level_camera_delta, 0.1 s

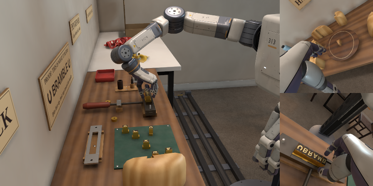R 22 471 998, 1 100 0, 100 -1 4, 19, tips 15 23 124, 15 71 125, 6 44 71, -10 39 62, -22 40 56. L 242 268 338, 0 100 0, 96 0 29, 96, tips 15 12 123, 21 -106 124, 4 -106 125, -13 -107 122, -28 -104 102. Base. Camera 539, -1 42 91, 100 3 0

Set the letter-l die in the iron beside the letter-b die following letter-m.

R498478492500493501499t500500500i500500500m500499502r500501503l500500502 L500500500
